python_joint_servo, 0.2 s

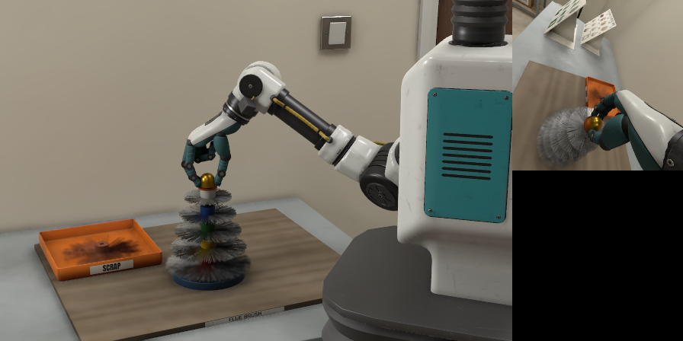R joints 29 38 98 47 -88 -9, 536 -396 978, 0 0 -100, 96 29 0, 22, tips 14 28 124, 24 65 125, 6 65 126, -9 40 62, -21 40 56. Torso joints 359. Base. Camera -96 1001 1468, 34 -89 -29, -93 -36 0
arm.servo_j([0.511, 0.658, 1.716, 0.821, -1.531, -0.161])
arm.gripper.move(0.022)
arm.move_thumb(0.014, 0.028, 0.124)
arm.move_index(0.024, 0.065, 0.125)
arm.move_middle(0.006, 0.065, 0.126)
arm.move_ring(-0.009, 0.040, 0.062)
arm.move_little(-0.021, 0.040, 0.056)
torso.move(0.359)
base.move(0.000, 0.000, 0.000)

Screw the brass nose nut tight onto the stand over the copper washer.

arm.servo_j([0.490, 0.512, 1.789, 0.391, -1.600, 0.248])
arm.gripper.move(0.007)
arm.move_thumb(0.016, 0.048, 0.118)
arm.move_index(0.022, 0.055, 0.122)
arm.move_middle(0.006, 0.055, 0.122)
arm.move_ring(-0.009, 0.040, 0.059)
arm.move_little(-0.021, 0.039, 0.055)
